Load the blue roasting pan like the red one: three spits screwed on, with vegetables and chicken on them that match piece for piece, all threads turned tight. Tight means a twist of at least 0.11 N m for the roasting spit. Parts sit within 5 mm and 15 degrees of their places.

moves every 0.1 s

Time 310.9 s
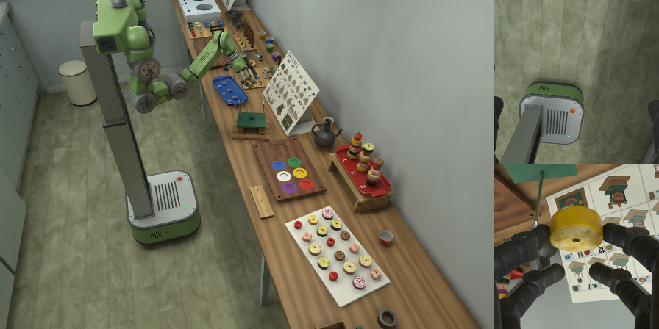C545 R505754647557582490517500598038t519474647i518527647m482518645r482481645e414741615 L327782826500600500593500537126t518574647i518426647m482426647r482574647e345728751

B500535500
B500531499
B500527500
B499523500
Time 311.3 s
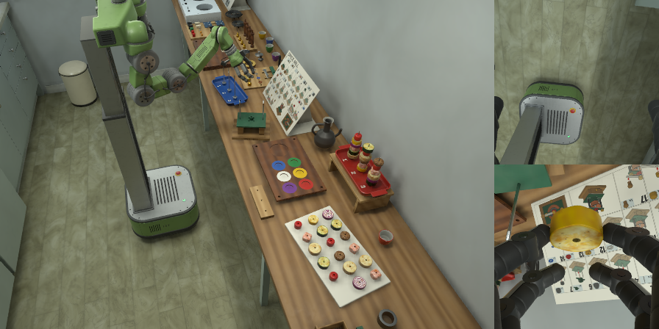C545 R501754662557582490517500598038t519474647i518527647m482518645r482481645e410741628 L322782841500600500593500537126t518574647i518426647m482426647r482574647e342728765

B499520500
B500515500
B500511500
B500507500
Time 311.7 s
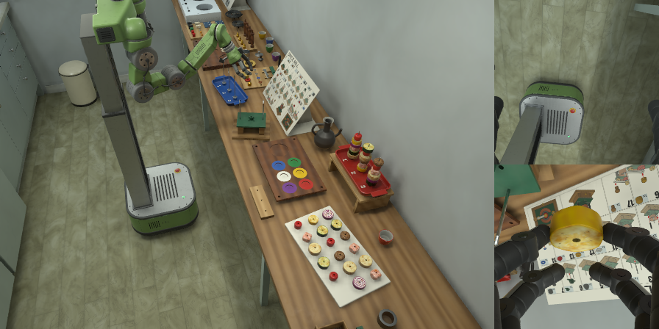C545 R499754667557582490518500598038t519474647i518527647m482518645r482481645e408741635 L321782846500600500593500537126t518574647i518426647m482426647r482574647e340728771

hold
hold
hold
hold
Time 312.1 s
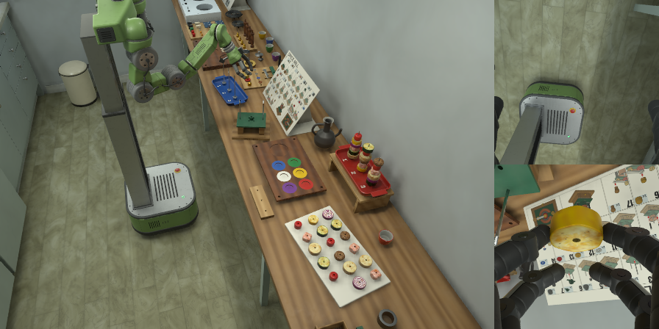C545 R499754667557582490518500598038t519474647i518527647m482518645r482481645e408741636 L321781846500600500593500536126t518574647i518426647m482426647r482574647e339729772

hold
hold
R494502509500496500500e499505503 Le500499501
R489506520500491500500
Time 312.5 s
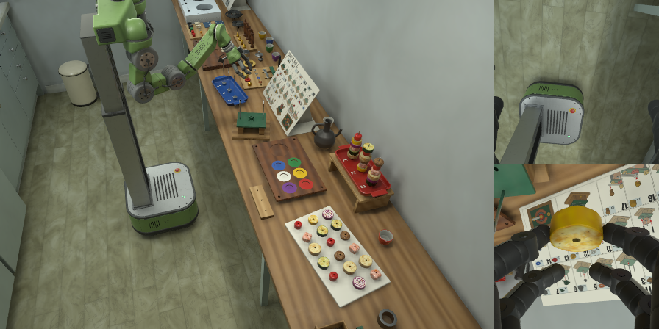C545 R498754669557582491515500599038t519474647i518527647m482518645r482481645e408742636 L321782847500600500593500537126t518574647i518426647m482426647r482574647e339728772

R483509533500487500500
R479511544500483500500
R476513550501480500500
R475514551501479500500
